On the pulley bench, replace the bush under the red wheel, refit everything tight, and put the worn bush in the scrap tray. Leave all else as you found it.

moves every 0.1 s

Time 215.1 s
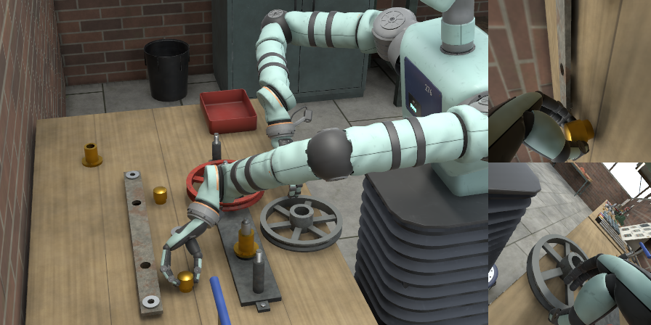C532 R522729586501600500521499402039t512513604i518565605m503564605e519671680 L467736516518569429597500525025t514480605i517442605m504444605e535664517

R501499499500499500500 L501498499500499501500t500494499i500504499m500501500
Lt500501500i500499500m500499500
Lt501501500m500499500
Lt501502500i500498500m500498500
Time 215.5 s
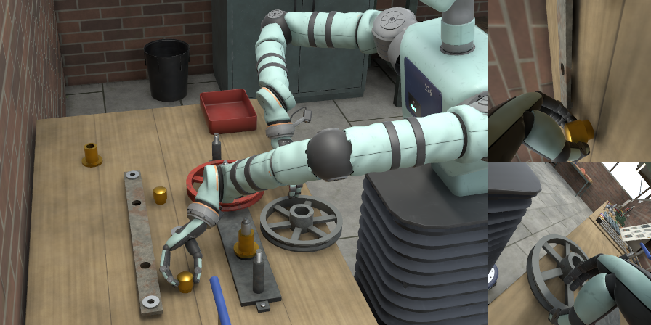C532 R522729586502600500522499402039t512513604i518565605m503564605e519671679 L467736516518569429597501525029t514482605i517440606m504442605e535665517

L502498501t500502500i500498500m500498500
L501494504500501500500t500505500i500494500m500494500
L499490508500501499500t499508500i500492500m500491500
L498487511t499506500
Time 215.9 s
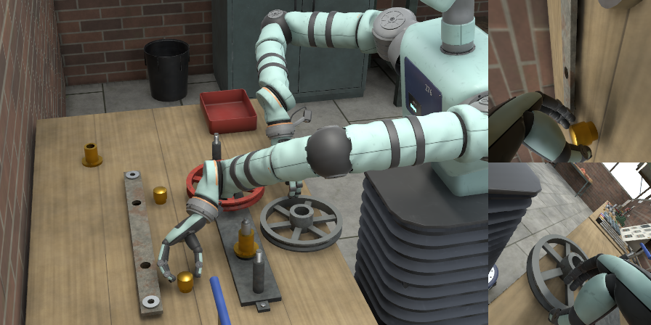C532 R522729586502600500522499402039t512513604i518565605m503564605e519671679 L466733518518568429597500525041t513488605i517434606m504435605e535664518

L498486512
L499487511i500499500
L500488509
L501484505
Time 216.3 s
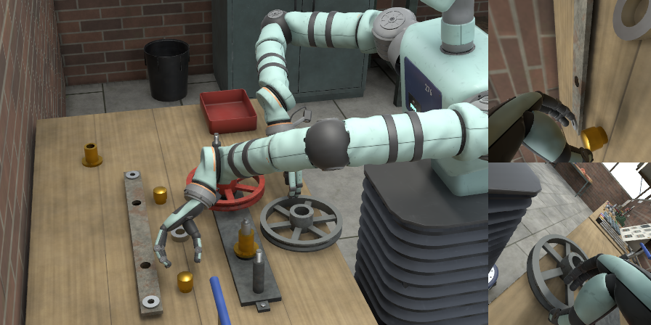C532 R522729586502600500522499402039t512513604i518565605m503564605e519671679 L465728523518568429597500525045t513490605i517432606m504432605e534662521

L501478501
L501471499
L503466500501501499500e503476494
L512459503507507495500
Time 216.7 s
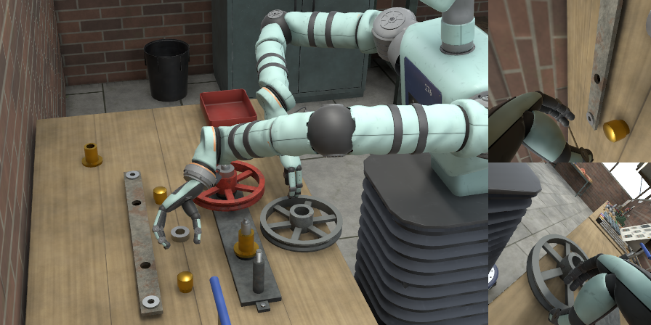C532 R522729586502600500522499402039t512513604i518565605m503564605e519671679 L465718523517569429597500524046t513490605i517432606m504432605e535653519

L525456506513513490500
L542466511517519487500
R502498499 L554480515519523485500
L558490517520525485500t500499500
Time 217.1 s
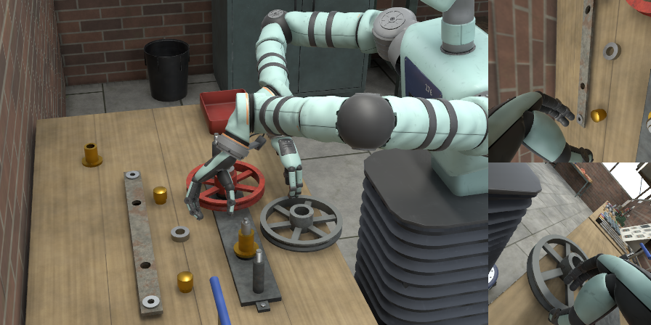C532 R522729586502600499522499402039t512513604i518565605m503564605e519671680 L481704528513581442598480494046t513490605i517432606m504432605e544638498

L558496517520526486500
L556498517520528488500
L555499517519529490500
L555500517519529492500
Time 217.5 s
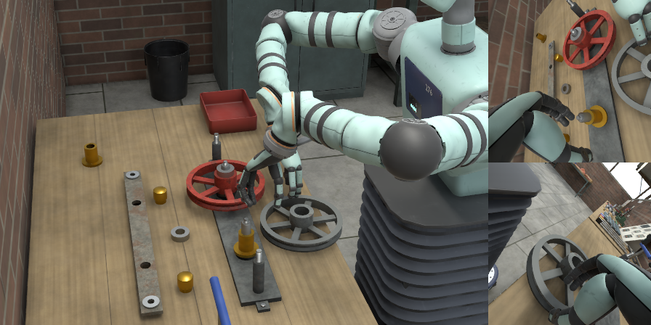C532 R522729586502600500522499402039t512513604i518565605m503564605e519671680 L508704537507594465578473443045t513489605i517432606m504432605e558639479

L555504516519530493500
L551518515518531495500
L544533513517530497500
L530543508515527498500
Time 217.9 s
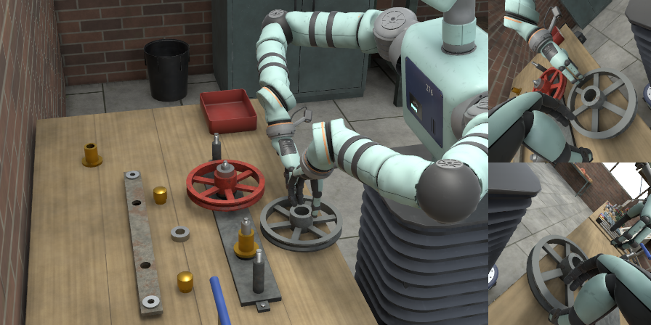C532 R523729586502600500522499402039t512513604i518565605m503564605e519671679 L527711543502599485547486413045t513489605i517432606m504432605e571649466

L517547504513523499500e507537492
R501498501500500501500 L508539501509517500500
R501497501501501502500 L504525501505510501500
L502511501502505501500
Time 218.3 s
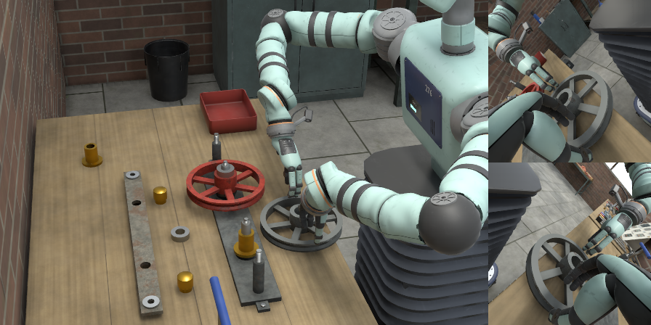C532 R522729586500600501521501402039t512513604i518565605m503564605e519671679 L531729545500600499521499402045t513489605i517432606m504432605e573662464

R502499501500500500500
R502499501
hold
hold
hold
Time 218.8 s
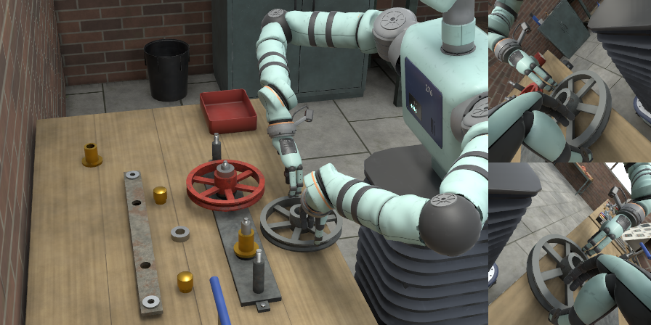C532 R522729586500600500521500402039t512513604i518565605m503564605e519671680 L531729545500600500521500402045t513489605i517432606m504432605e573662464

R501506501t500505500i500496500m500495500 L501506502t500495500i500505500m500505500
R501513501 L502513503
R501516501i500496500 L502515502i500505500m500505500
R501515501t500504500i500496500m500495500 L501514501t500495500i500506500m500505500
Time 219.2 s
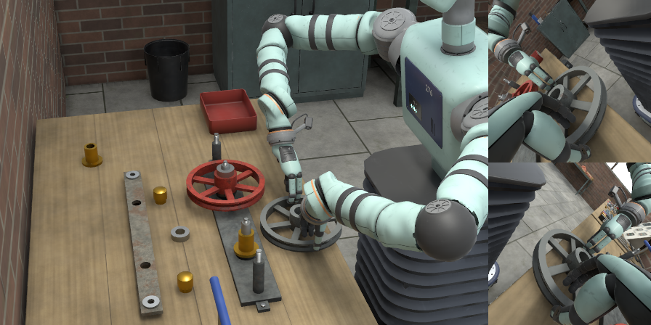C532 R522734586500600500521500402031t512517604i518561605m503560605e519674679 L531734545500600500521500402036t513485605i517436606m504437605e572666465

R501511501i500496500m500495500 L501511501t500495500i500506500m500505500
R501507500t500503500i500496500 L501507501t500495500i500506500m500505500
R501503500t500503500i500496500m500495500 L501503500t500495500i500506500m500505500
Rt500503500i500496500m500495500 Lt500494500i500506500m500505500
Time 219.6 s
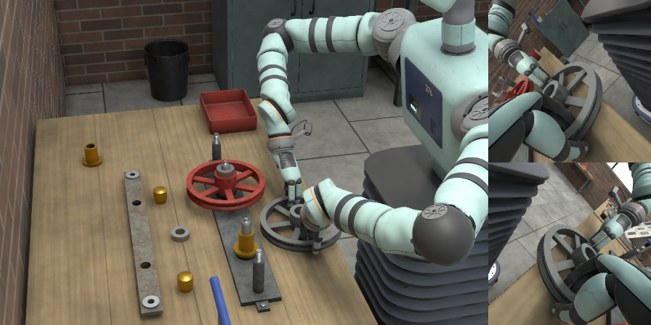C532 R522738586500600500521500402022t513521604i518556605m503554605e519677679 L531738545500600500521500402023t513479605i517444606m504443605e571668465

Rt500503500i500496500m500495500 Lt500495500i500506500m500505500
Rt500503500i500496500m500495500 Lt500495500i500507500m500505500
Rt500504500i500496500m500497500 Lt500494500i500507500m500505500
Ri500496500m500500499 Lt500494500i500502500m500506500
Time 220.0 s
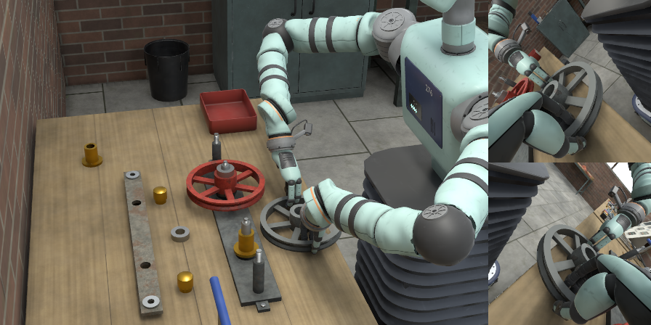C532 R522738586500600500521500402014t513525604i518552605m503551606e519677679 L531738545500600500521500402012t513473605i518449607m504448606e571668465

Rt500504500i500496500m500501499 Lt500494500i500501499m500501500
Rt500504500i500501500 Lt500494499m500500499
Rt500504500 Lt500498499i500505499m500503499
Rt500504500 Lt502480492i499517494m500510496
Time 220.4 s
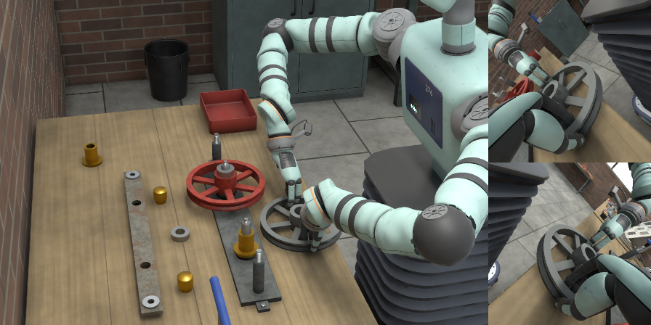C532 R522738586500600500521500402011t513529604i518552605m503552605e519677679 L531738545500600500521500402008t513470605i518449606m504448606e571668465

Rt500504500 Lt505465478i498529485m501517492
Rt500504500 Lt508456465i498535477m501521488
Rt501507498i500494498m500498499 Lm500519489
Rt503525487i499481492m501491496 L502498500
Rt506539472i499471484m501485492 Lt508457466m500519489
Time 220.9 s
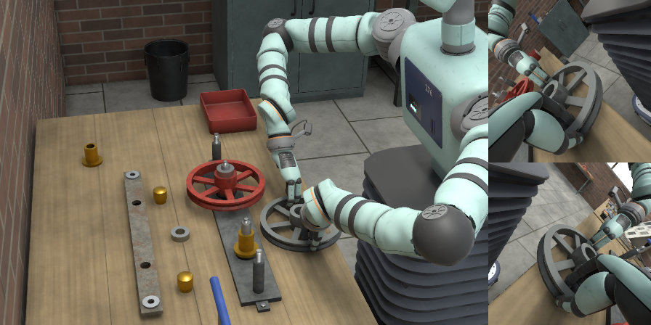C532 R522738586500600500521500402007t513532604i518551605m503551605e519677679 L531738545500600500521500402004t513468604i518451606m505450605e572668465

Rt507542467i498469481m501483491
hold
hold
R501495500 L501496501
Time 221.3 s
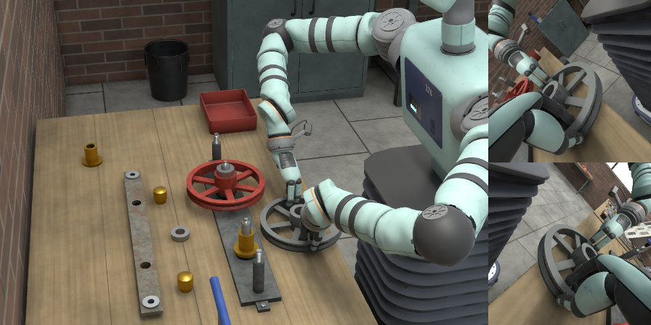C532 R522738586500600500521500402005t513534603i518551605m502551604e519677679 L532738545500600500521500402004t513468604i518451606m503450605e572668465

R501493500 L501493501
R502489500 L501489501
R502483500 L501483501
R503473500500502500500 L500472500500502500500
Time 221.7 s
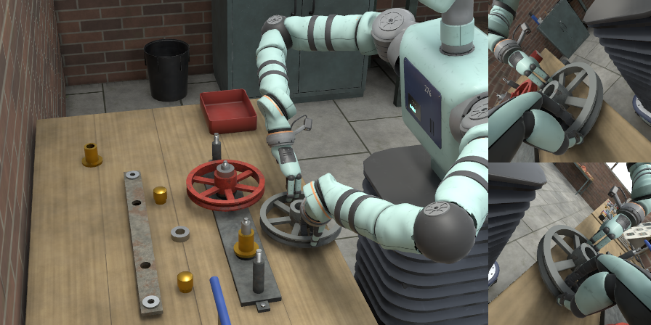C532 R522735586500600500521500402005t513533603i518551605m502551604e519674680 L531735545500600500521500402005t513468604i518452606m503450605e572666465

R502460499500504500500 L497460499500504500500
R499451495500506500500 L490451495500505500500
R495450490500507500500 L483449489500506500500
R486457481500508500500 L474456481500507500500
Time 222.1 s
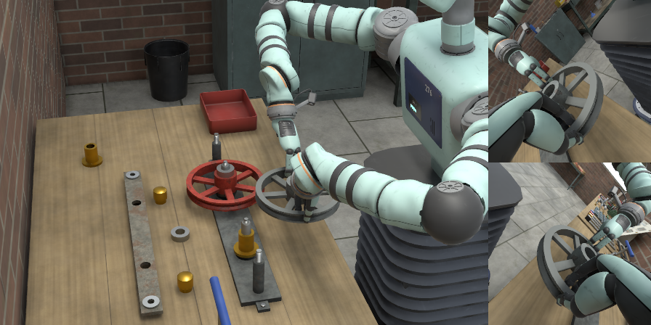C532 R520714583500600500511500401005t513533603i518550605m502550604e518663679 L525714541500600500512500401005t513468604i518452606m503450605e573657464

R478467474500508500500 L466466474500508500500
R472480468500508500500 L460479468500508500500
R469490466500508501500 L457489466500508500500e482504511
R469495466500508501500 L457495467500507501500e478506514
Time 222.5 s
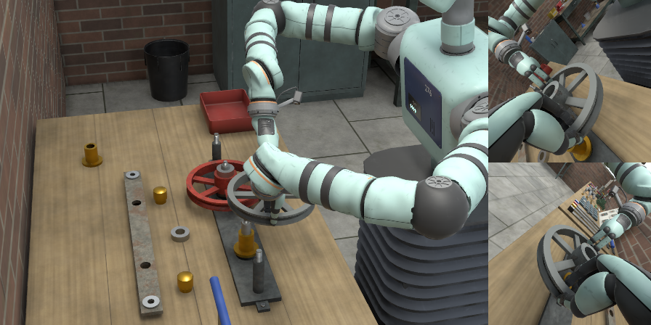C532 R507708569501600501500501400005t513533603i518550605m502550604e513659667 L507708527501600500499500400004t513468604i518452606m503450605e568656467

R471497469500507501500 L461496469500506501500e475507517
R478499476499505501500 L471497477499504501500e480506515
R486499485499503501500 L482497486499503501500e486504512
R495498494 L493497494e491503508
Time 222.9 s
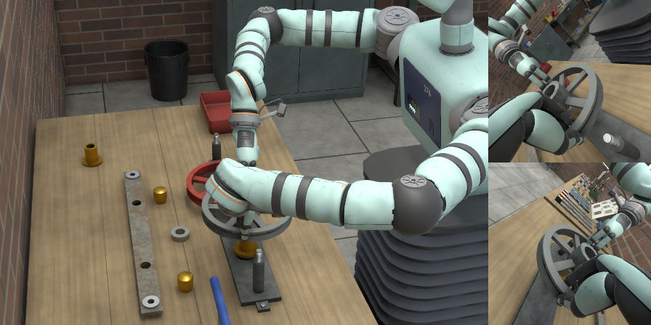C532 R498709559501600500493500400005t513533603i518550605m502551604e510660655 L496709518501600500493500400004t513468604i518452606m503451605e561659472

Le495501504
hold
R501497501 L501496502
hold
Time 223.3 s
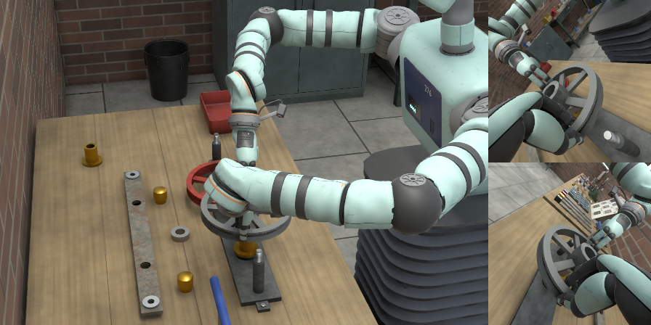C532 R498709559500600500493500400005t513533603i518550605m502550604e510660655 L495709518500600500493500400004t513468604i518452606m503451605e560659473

R501498501 L501498502
R502506502500500499500 L502506502500500499500
R502515502500500498500 L502514502500500498500
R501519502500500498500 L501518502e496519505
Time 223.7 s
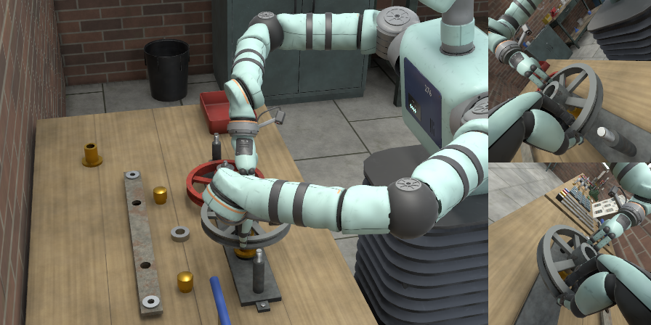C532 R498715559502600500493500400005t513533603i518550605m502550604e510663655 L495715518502600500493500400004t513468604i518452606m503451605e559661474

R501517501500501499500 L501517502e495519505
R503512501500503500500 L500512501500502500500e494512507
R506506501500504500500 L499506502500504500500e491507509
R507503501500505500500 L499502503499505500500e490505510
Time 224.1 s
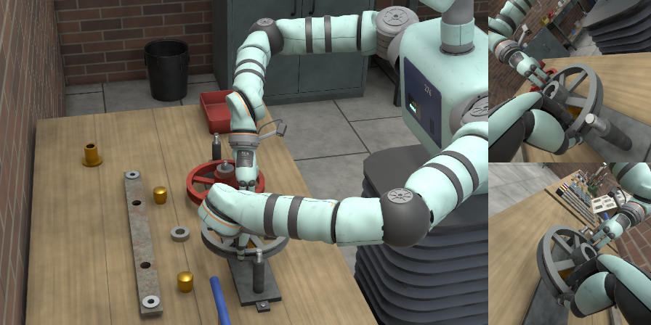C532 R498721559503600500489500401005t513533603i518550605m502550604e511667655 L494721518503600500488501401004t513468604i518452606m503451605e558667476

R506503501500506500500 L498502502499506500500
R507507501500508500500 L496506502500508500500
R509511500501510500500 L494509503500510500500e485516519
R510516499501511500500 L493513503499511500500e484520521
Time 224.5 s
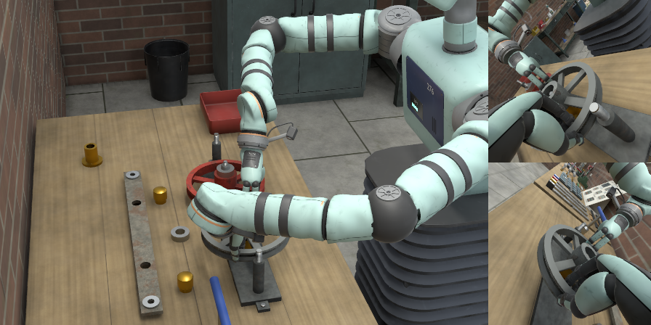C532 R501721559502600499476499403005t512533603i518550604m502550604e511666654 L492722519502600500476501403004t513469604i517453605m503452604e553670481

R510520499501512499500e500509495 L493517503499511500500e484519523
R509521499501512499500e500511494 L492518503499512500500e485517525
R508511497500511500500t508529476i498477486m501491496e501509494 L492511503499512500500e485512527
R509510498500511500500t507522482i499484491e501509494 L495509502499510500500t508454465i498531480m502517491e485509528
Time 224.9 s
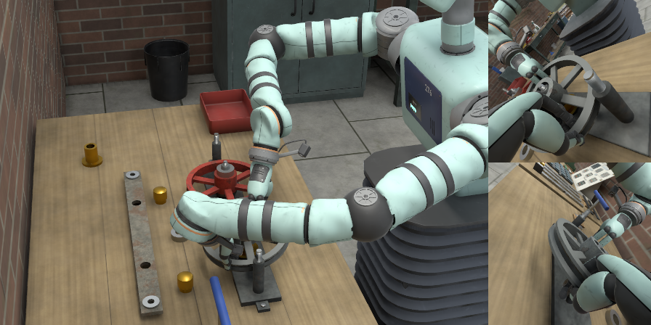C532 R505730558503600499459500409000t511552594i517535598m503540600e511670653 L488729521503600500459501409005t513470604i518453605m503452604e547677491

R508507497500510500500 L496507501499509501500e487507526
R504500497t508519484i499486491m501495498 L498504500e491504517
Ri499485490m501495498 L499502499498501500500e495501509
R500496498 L500502498498500500500e497500505
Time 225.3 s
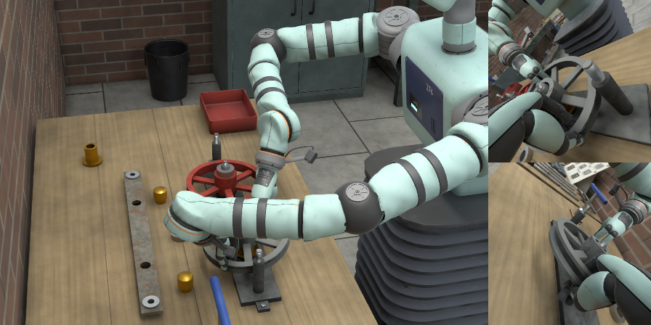C532 R507732558503600498453500412000t512554594i517534599m504539600e511673652 L487730521503600500453501412005t513470604i518454605m502452604e544679497

Rt508520484m501494497 Le498500503
Rt505519485i499485489
Rt504517486
R499498498t504514489i499488492m500495497
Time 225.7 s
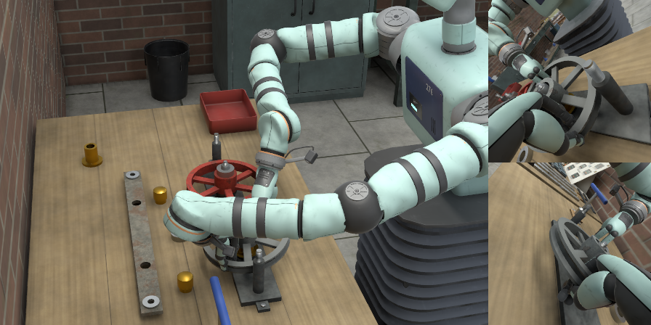C532 R507732558503600498453500412000t512554594i517534598m504538600e511673652 L487730521503600500453501412005t513470604i518454605m502452604e544679498

Rt502505496i499496498m500499499
R499496498501499500500t501500500i500501501m500501500 L501501498
Rt500499500i500501500m500502500 L501500498
R500495498t500499500i500501500m500503501 L501499498
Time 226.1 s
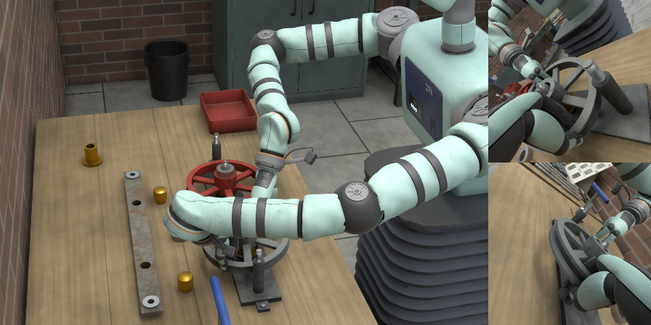C532 R507732558503600499454500411000t512553594i518536600m504539600e511673651 L487730521503600500453501412005t513470604i518453605m502452604e544679497

Rt500498500i500501500m500504501 L501498498
Rt500488505i501508502m500508502
Rt499470510i502518504m500516504 L501498498
Rt499457511i502524504m499519504
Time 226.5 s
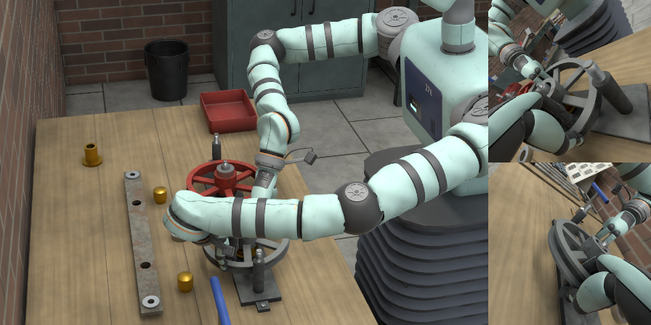C532 R506732558503600499454500411000t512548595i518540599m503546602e511673651 L487730521503600500453501412005t513470604i518453605m502451605e544679497

Rt500448510i502524504m500519504 L501497498t508455465i498532479m503518490
Rt502450505i502519503m500513502
Rt501485501i499507501m500506501
Rt500507500 Lt507457467i498533478m502519489
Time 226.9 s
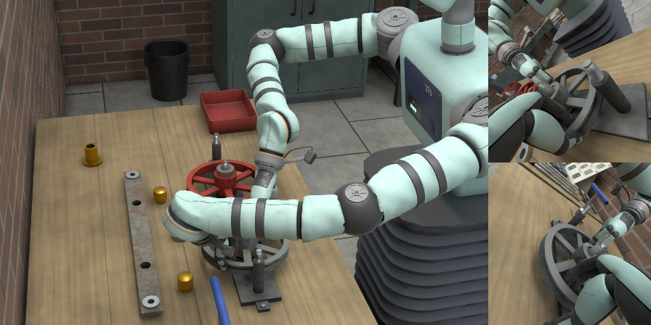C532 R506732557503600499454501411051t513499604i520562604m503562605e511672651 L487730520502600499453500412004t513468604i518452606m503451605e544678497

R501497501t500516501 L502496500e499504505
R501494501500501501500t500513500 L502494500e499503504
R501493500i499499501 L502493500500500501500e499500502
R501493500t500504499 L502492500e499498501
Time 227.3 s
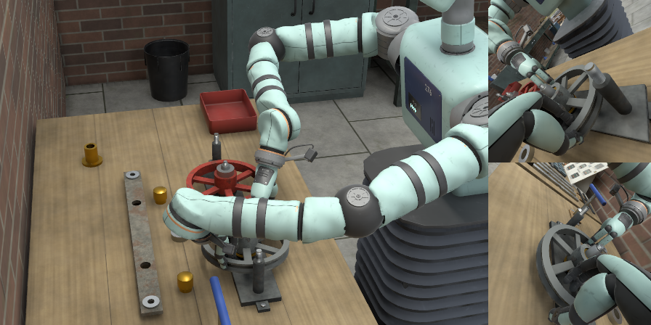C532 R506730557502600499453500412036t512515605i519564605m503563605e511671651 L487729520502600499453500412004t513468604i518452606m503451606e544680497

R502494500501500501500 L502493500501500501500e499497501
R502494500 L501493500e498496502
R501493500500500501500 L501492500500500501500e498497501
R501493501500500501500 L501491500500500501500i498534477m501520488e499496501
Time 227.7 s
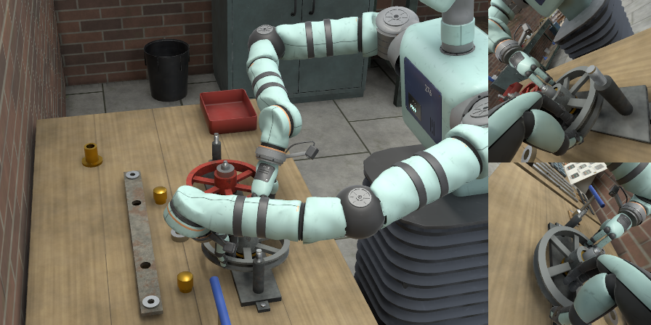C532 R506728557501600500453500412034t513516604i518563605m503563605e511670651 L487728520501600499453500412004t513468604i518452606m503450606e545679496

R502493501 L502490500
R502493500 L502489500
Lt508457466m501519489
hold
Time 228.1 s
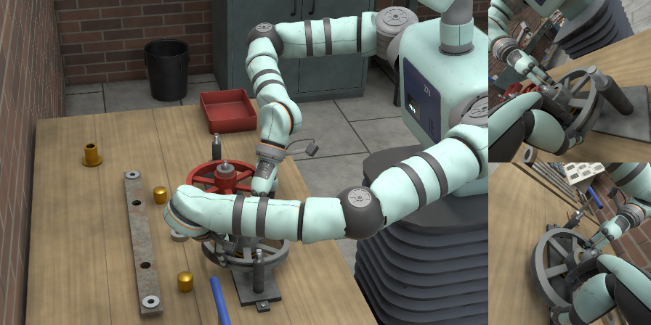C532 R506726557501600500453500412034t513516604i518563605m503563605e510668651 L487727520501600499453500412004t513468604i518451606m503450606e545679495

hold
hold
R502498502
R503498502
hold
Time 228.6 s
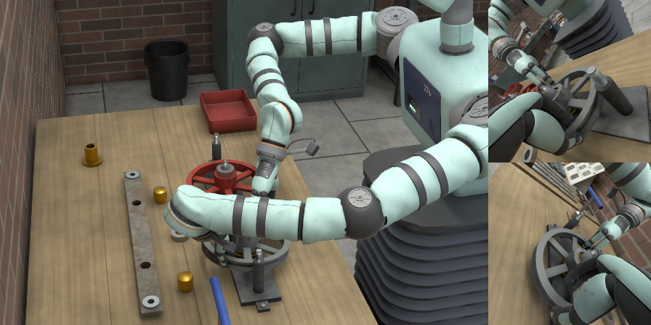C532 R506726557500600500453500412034t513516604i518563605m503563605e510668651 L487727520501600499453500412004t513468604i518451606m502450606e545679495

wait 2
L502492500
L502495500
L502497500
L501499500500500501500
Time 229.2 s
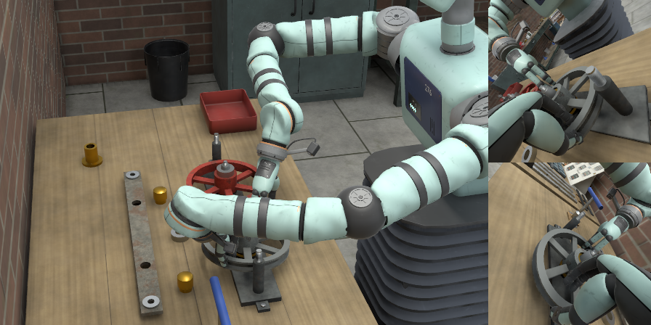C532 R507726557500600500453500412034t513516604i518563605m503563605e510668651 L487728520500600500453500412004t513468604i518451606m502450606e545679495

L501501500
L501503500
L501503500
L502503500
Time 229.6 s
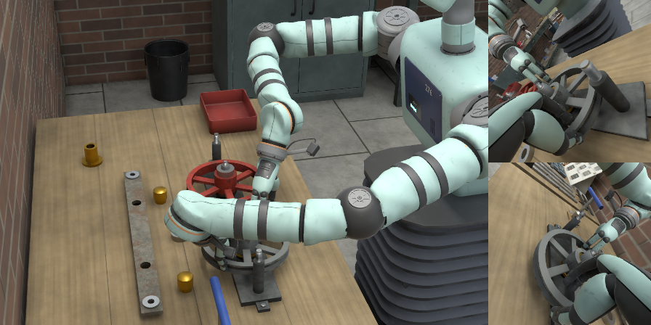C532 R507726557500600500453500412034t513516604i518563605m503563605e510668651 L487730520500600500453500412004t513468604i518452606m502450606e545680496

R501498501 L502501501
hold
hold
R501488501t500496500i500503500m500503500 L502500501500499500500t505463477i498526485m502514493
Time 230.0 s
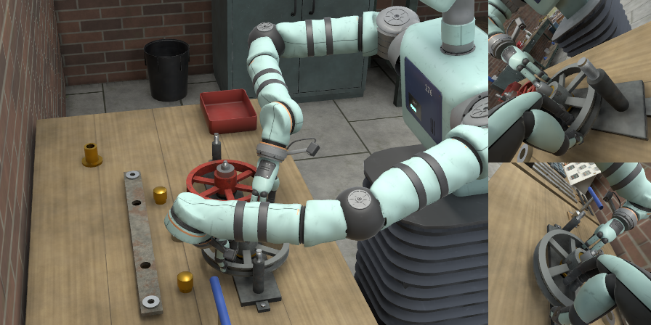C532 R507725557501600500453501412034t513516604i518563605m503563605e510668651 L487731520500600500453500412004t513468604i518452606m502451606e545680496

R500477502500502501500t500491500i500509500m500509500 L502500501500498500500t501486495i499510496m501505498
R497467508500509500500t500486500i500514500m500514500 Lt500501500i500499500m500499500
R491462517500518500500t500487500i500512500m500513500 L501497501i500498500
R482469531500526500500 L501492501499501501500t501501499i500498500m500498500
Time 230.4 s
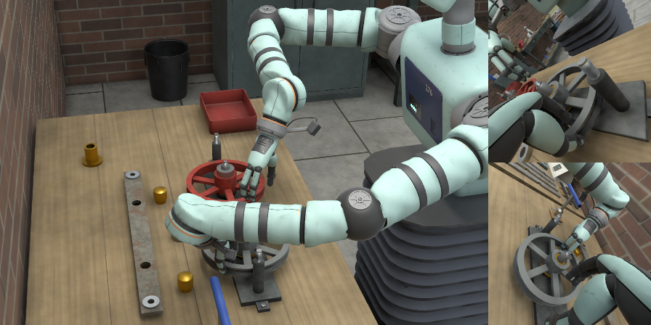C532 R503712563500600500437500422061t512503604i518576606m503576605e510659654 L487731520500600500454500411009t513471604i518450606m501449606e545681496

R475481543500531500500 L502485501t500501499i500498500m500498500
R472491549500532500500 L502478501t500505499i500495499m500495499
R472497549501532500500 L501472502500497500500t500511500i500490499m501490499
R475501544501528500500 L497464508500482500500t500515501i500486500m501486500
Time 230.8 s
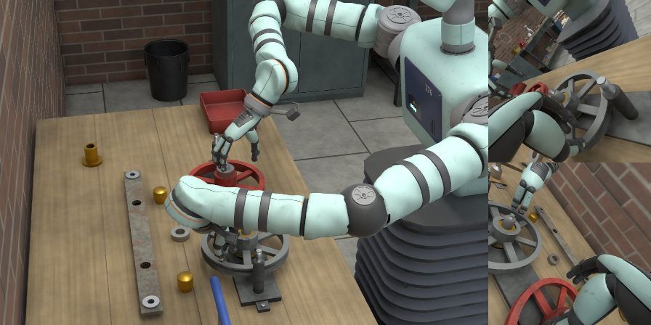C532 R491709583500600500409500460065t512500604i518577606m503578605e513652666 L486721521500600499458499409022t513478604i517443605m502442605e545677493

R479505537501522501500 L491459514501466500500t500517501i500484500m501484500
R486508525501515501500 L484467524501456500500t500514500i500487500m501487500
R492509514501509500500 L478479534500450500500t500509500
R497506507500505500500 L475489538500448500500i500496500m501497500e501495497
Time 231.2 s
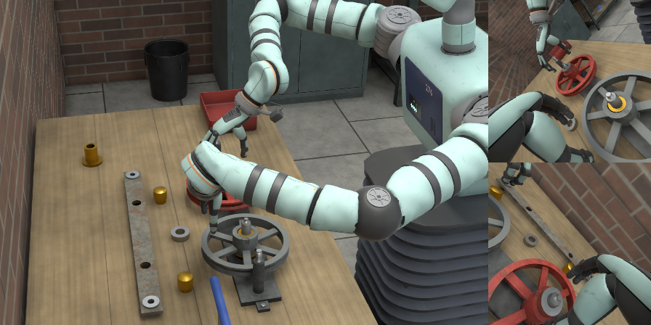C532 R485713592500600500402500479065t512500604i518577606m503578605e515653671 L478709533501600498525498403052t513493604i517429605m503428605e549673487

L474496539501448501500e497492502
L474500538501449502500
R501498500 L476505538501449502500
L478516535500448502500
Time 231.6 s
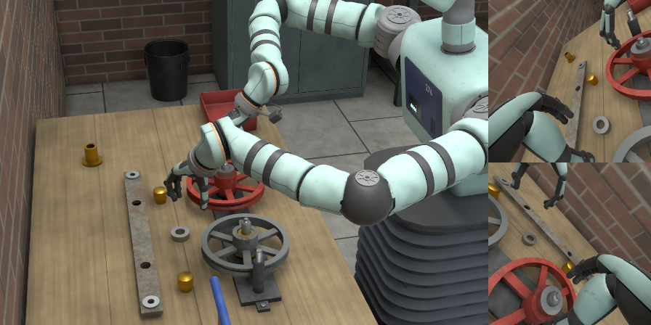C532 R485713593500600500402500480065t512500604i518577606m503578605e515653671 L467711549502600499585498448054t513494604i518428605m503427605e546668490

L481527529500449502500
L486534521500454502500
L492537512500461502500
L498530505500472502500
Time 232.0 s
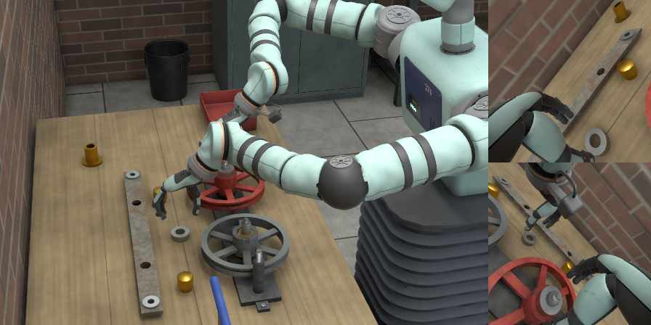C532 R485713593500600500402500479065t512500604i518577606m503578605e515653671 L462726557501600500600499509054t513494604i518428605m503427605e539671505

L501520502499482501500
L501510500499491501500
hold
hold
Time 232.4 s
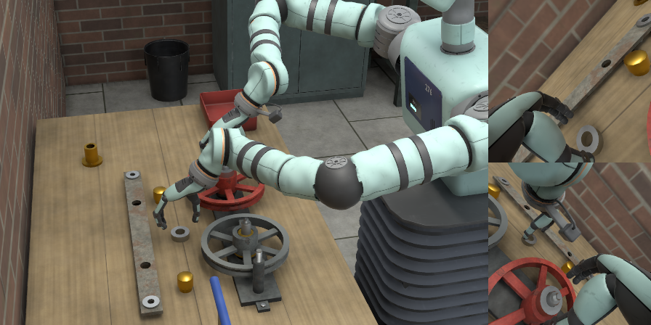C532 R485713593500600500402500479065t512500604i518577606m503578605e515653671 L461730557500600500598500521054t513494604i518428605m503427605e538674510

L502499500500500500500
hold
hold
R501498499
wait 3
R501505499t500506500i500496500m500495500 L501503499t500499500i500501500m500501500
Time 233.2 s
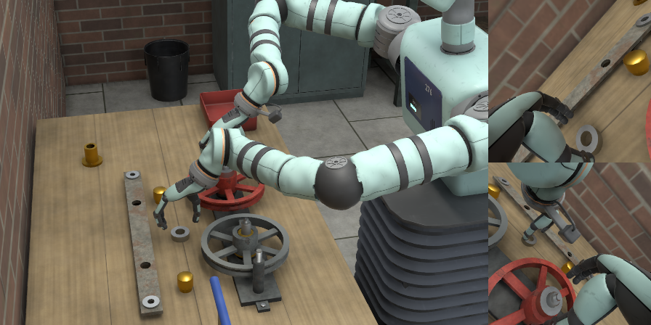C532 R485713593500600500402500479065t512501604i518577606m503578605e515653671 L462731557500600500598500521054t513494604i518428605m503427605e538674510

R501512499 L501509498
R501514499t500506500i500496500m500495500 L501512499
R501513500t500506500i500496500m500495500 L501512500
R501510500t500505500i500496500m500495500 L502509500
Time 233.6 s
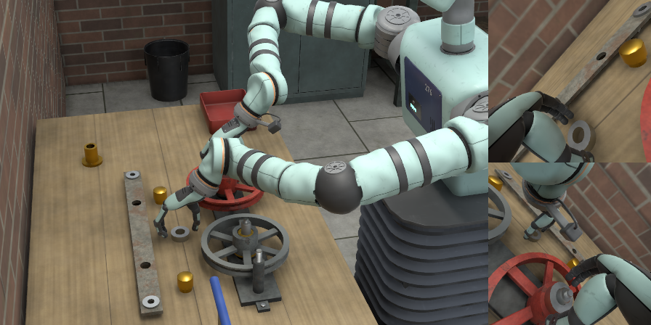C532 R485719592500600500402500479052t513508604i518572606m503572605e514657670 L461736557500600500598500521052t513493604i517428605m503428605e538677511

R501506500t500505500i500496500m500495500 L502506499
R502503500t500505500i500496500m500495500
Rt500504500i500495500m500495500
Rt500504500i500495500m500495500
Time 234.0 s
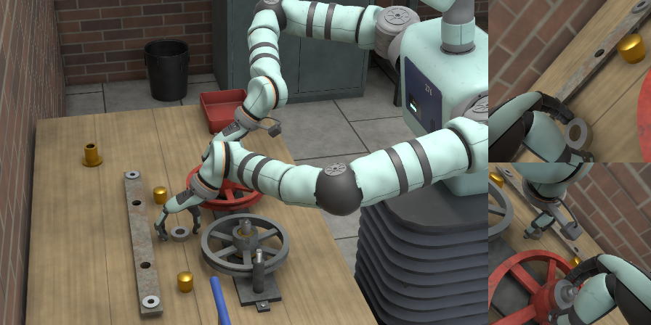C532 R485721592500600500402500479041t513513604i518567606m503566605e514658670 L462738557500600500598500521052t513493604i517428605m503428605e539679511

Rt500504500i500495500m500495500
Rt500504500i500495500m500495500
Rt500504500i500494500m501500500
Rt500499500i500499500m500499500
Rt501506499i499496499m500498499
